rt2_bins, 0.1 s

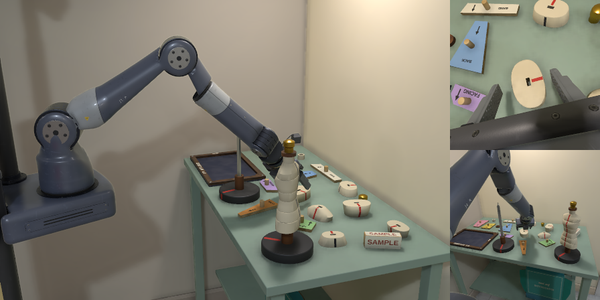R 700 -222 60, 67 11 -74, 16 -99 0, 78. Base. Camera -267 -1285 638, 52 79 -31, 83 -56 -2

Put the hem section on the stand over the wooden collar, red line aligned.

0 129 128 125 128 128 128 73 128 128 128
